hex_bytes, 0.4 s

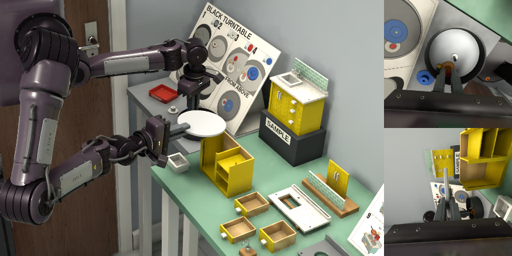R 11 980 1431, 76 11 64, -8 99 -7, 7. L 38 1095 1709, 0 100 0, -60 0 -80, 11. Base. Camera 1154, 2 56 83, 100 -3 0

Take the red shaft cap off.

800800800800800800FFD8678277C8800800800FFF800800800
